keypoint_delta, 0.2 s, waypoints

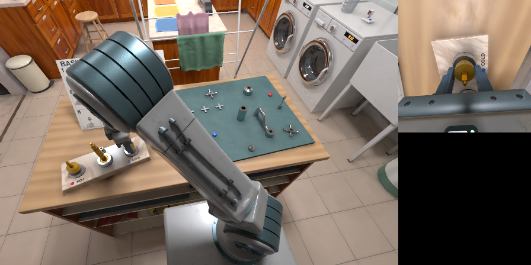R -272 603 385, 0 100 0, 42 0 -91, 38. Base. Camera 681, 0 80 59, 100 0 0

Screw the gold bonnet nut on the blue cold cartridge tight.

R500501499524500468474500533 B500500500
